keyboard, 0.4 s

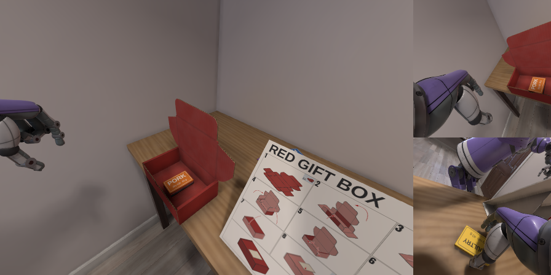R 451 432 -6, 0 100 0, -100 0 -9, 72, tips 15 3 125, 20 91 126, 4 90 126, -12 91 122. L -307 188 228, -1 99 14, 8 14 -99, 30, tips 15 -16 125, 15 -78 126, 6 -43 74, -10 -40 66. Base. Head 6 34. Camera 472, 0 56 83, 100 0 0

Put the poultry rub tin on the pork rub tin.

R> f17 x33 thumb 0 8 0 index 1 -9 0 middle 0 -3 0 ring -1 -10 0
